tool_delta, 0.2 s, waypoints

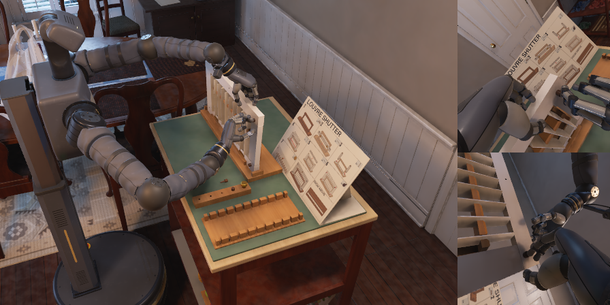R 70 923 1301, 92 3 39, -25 -71 66, 23, tips 15 28 125, 23 67 125, 6 66 126, -10 40 66, -21 39 59. L 56 873 1380, 5 100 0, -100 5 7, 21, tips 15 -23 124, 14 -75 126, 6 -43 74, -10 -40 66, -22 -39 59. Base. Camera 1191, -1 63 78, 100 1 0

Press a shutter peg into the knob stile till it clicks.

R501501482503500500501t500500499i501500501m501500500r500500500l501500500 L500497520494500502490t500500500i503523496m500500500r500500500l500500500 B500500500
